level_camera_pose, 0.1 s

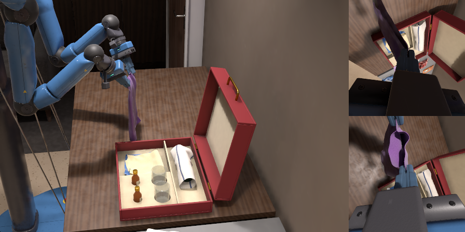R -186 857 1622, 47 77 43, 87 -48 -11, 2. L -175 857 1728, 40 84 -37, 85 -49 -19, 2. Base. Camera 1172, 1 53 85, 100 -1 0
R454714655547577543587452489002 L456714682540584463585451481002 B500500500

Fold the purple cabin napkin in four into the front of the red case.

R454713647548577542587451492000 L456713673543582462585449486006
